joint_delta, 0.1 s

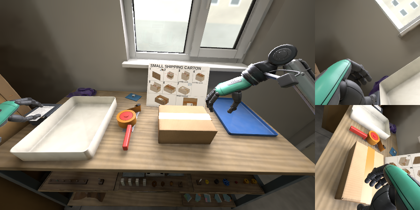R joints 40 67 1 109 94 -100 -34, 447 -351 208, -2 -14 -99, 50 85 -14, 49, tips 14 15 124, 21 79 125, 4 79 125, -13 80 122, -28 82 109. L joints 23 59 -6 83 135 -21 -74, 654 434 136, 73 -25 -64, -62 16 -77, 30, tips 15 -24 124, 21 -69 126, 4 -69 125, -12 -70 122, -28 -72 109. Torso joints 188. Base. Head -12 26. Camera 176 -20 468, 78 -19 -60, -20 -98 4

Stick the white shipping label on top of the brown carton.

R508498492500498499503501t500500500i500500500m500500500r500500500 L504497499493500496498499t500500500i500500500m500500500r500500500l500500500 B490479527
